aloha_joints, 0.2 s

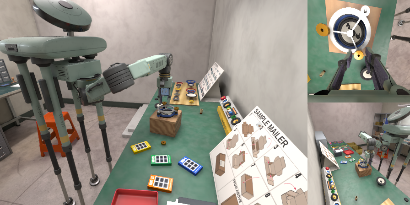R joints 24 114 -77 114 -63 91 167, 551 258 158, 0 0 -100, -96 -27 0, 36. Torso joints 611. Base. Camera 947 -542 533, -47 79 -40, 87 50 -2
[0.421, 1.985, -1.351, 1.990, -1.102, 1.592, 2.916, 0.30, 0.611, 0.000, 0.000, 0.000]

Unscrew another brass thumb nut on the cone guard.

[0.421, 1.985, -1.352, 1.990, -1.102, 1.592, 2.917, 0.00, 0.611, 0.000, 0.000, 0.000]
